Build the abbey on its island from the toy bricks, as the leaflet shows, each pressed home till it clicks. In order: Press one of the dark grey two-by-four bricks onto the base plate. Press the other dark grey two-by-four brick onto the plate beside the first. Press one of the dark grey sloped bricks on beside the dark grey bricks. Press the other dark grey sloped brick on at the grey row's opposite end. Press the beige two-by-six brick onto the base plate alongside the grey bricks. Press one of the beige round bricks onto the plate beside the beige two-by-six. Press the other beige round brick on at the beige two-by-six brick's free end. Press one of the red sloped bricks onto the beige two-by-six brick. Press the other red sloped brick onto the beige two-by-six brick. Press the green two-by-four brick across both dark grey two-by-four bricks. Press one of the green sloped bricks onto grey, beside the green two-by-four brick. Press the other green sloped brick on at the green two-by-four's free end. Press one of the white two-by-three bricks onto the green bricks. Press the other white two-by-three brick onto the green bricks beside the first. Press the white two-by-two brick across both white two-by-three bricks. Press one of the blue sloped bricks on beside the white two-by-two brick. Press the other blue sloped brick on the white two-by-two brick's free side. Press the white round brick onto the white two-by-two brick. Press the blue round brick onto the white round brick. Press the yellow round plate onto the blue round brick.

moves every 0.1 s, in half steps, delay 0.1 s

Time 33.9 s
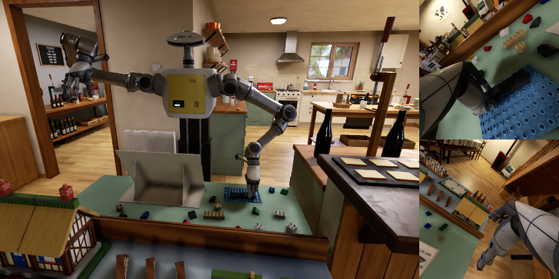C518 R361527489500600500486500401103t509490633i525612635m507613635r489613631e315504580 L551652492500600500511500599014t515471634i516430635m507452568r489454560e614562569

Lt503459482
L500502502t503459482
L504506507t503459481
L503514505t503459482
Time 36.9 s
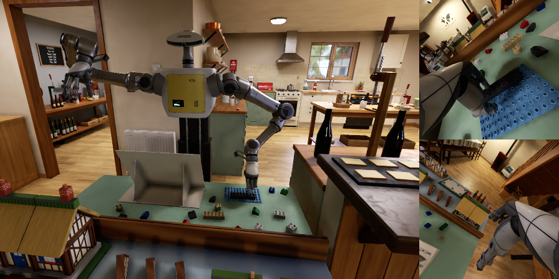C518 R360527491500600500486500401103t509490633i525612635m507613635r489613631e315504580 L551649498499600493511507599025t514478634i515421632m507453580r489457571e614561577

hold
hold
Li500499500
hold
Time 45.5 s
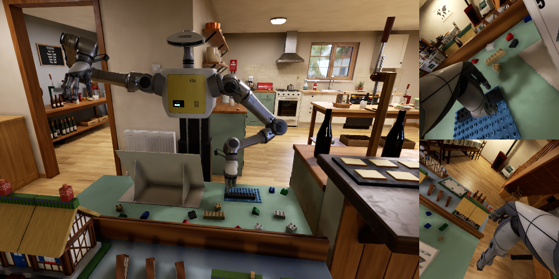C518 R361527489500600500486500401103t509490633i525612635m507613635r489613631e315504580 L524647498500600500507500600025t514478634i516421635m507453573r489455566e601581566

L498514519m500500505r500501504
L500528510
L502536508m500500502e493508504
L502542512e493508504
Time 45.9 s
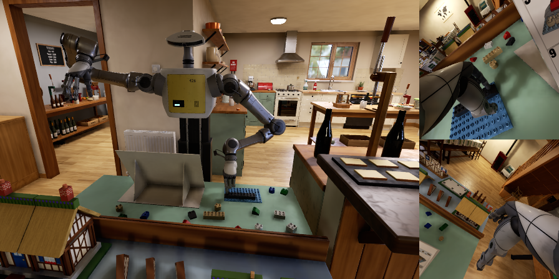C518 R361527489500600500486500401103t509490633i525612635m507613635r489613631e315504580 L523650501499600498507502600024t514478634i516422635m507453579r489456571e600582570

L505550513
L505550513i501499502
L504544509i501500503
L505518505
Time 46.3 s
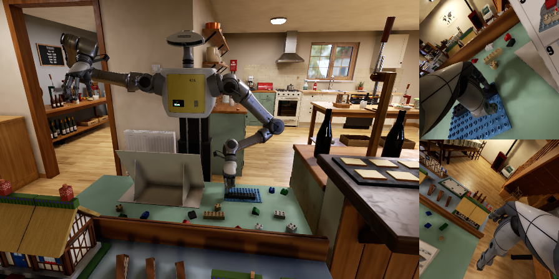C518 R360527490500600500486500401103t509490633i525612635m507613635r489613631e315504580 L523650502499600494507507600024t514477634i515420633m507453580r489456571e600582572

L504492499i502500504
L504486497
L502484498
Li500501499
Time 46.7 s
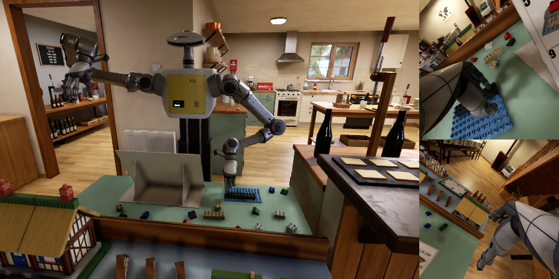C518 R361527489500600500486500401103t509490633i525612635m507613635r489613631e315504580 L523649501500600499507501600025t514477634i517420637m507453580r489456571e601582571

Li499501498
hold
hold
hold
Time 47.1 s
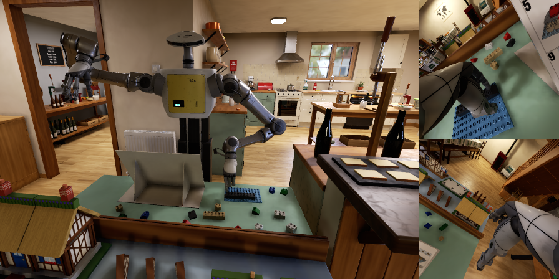C518 R361527489500600500486500401103t509490633i525612635m507613635r489613631e315504580 L523647502500600500507500600024t514477634i516422635m507453580r489456571e601582570

hold
L502500502
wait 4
R509500502501500496500
R519502502502500489500
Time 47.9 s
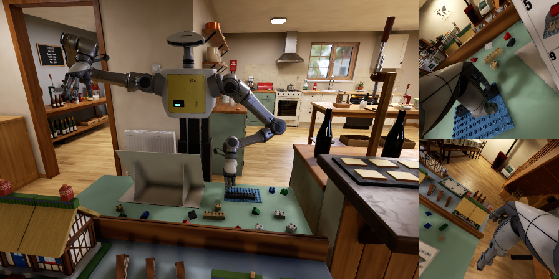C518 R361527489500600500486500401103t509490633i525612635m507613635r489613631e315504580 L523648501500600500507500600024t514477634i516421635m507453580r489456571e601582570

R531504504504502481500
R544502503506504472500e501492496
R554500505509506463500e503488495
R562498505513508454500e502490498
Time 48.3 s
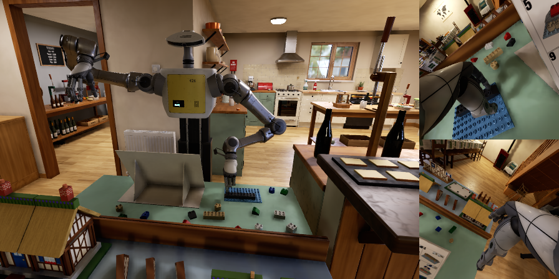C518 R367528490513599503485505401103t509490633i525612635m507613635r489613631e315503579 L523648501500600500507500600024t514477634i516421635m507453580r489456571e601582570

R568492504515512446500e501494496
R572482501520518439500e501490496
R573470497524526432500e502490491
R569458490531532424500e502492491
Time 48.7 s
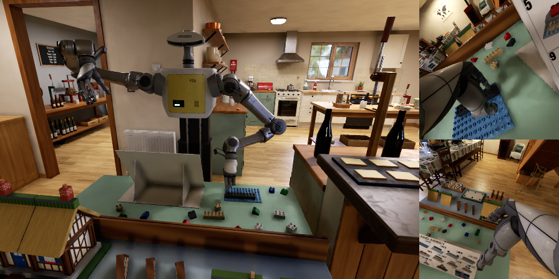C518 R383526490549586511482522404103t509490633i525612635m507613635r489613631e315500579 L523648501500600500507500600024t514477634i516421635m507453580r489456571e601581570

R561446479536538419500e503488493
R544436464543546413500e503486495
R521430446548556408500e502488500
R493430426556564405500e502486502
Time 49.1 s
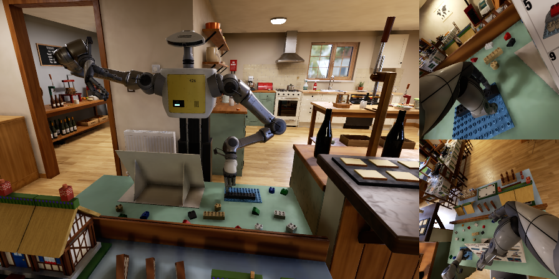C518 R397514485590543508480557420103t509490633i525612635m507613635r489613631e316497577 L523648501500600500507500600024t514477634i516421635m507453580r489456571e601581570

R458438409562570403500e503484504
R423452396565576403500e503484505
R407480399564576405500e503486505
R435522424556566417500e503490504
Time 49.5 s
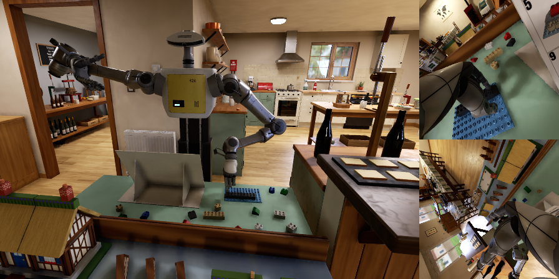C518 R389498465592481465504591459103t509490633i525612635m507613635r489613631e317495577 L523648501500600500507500600024t514477634i516421635m507453580r489456571e601581570

R476568452550554434500e502496498
R487592468552550444500e501498494
R463590469560558443500e500494500
R433584473567566439500e502492500 L502500502
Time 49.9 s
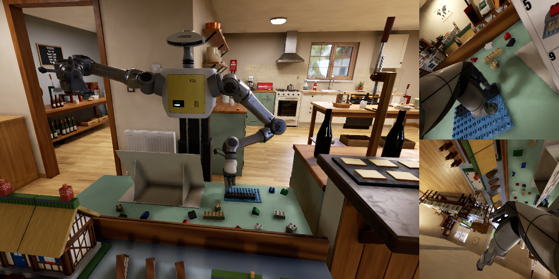C518 R378509451552464422541590486103t509490633i525612635m507613635r489613631e317493577 L523648502500600500507500600024t514477634i516421635m507453580r489456571e601581570

R421590486571568438500e501488504
R426604507572566442500e502488502
R437616532574564446500
R443614551574564446500
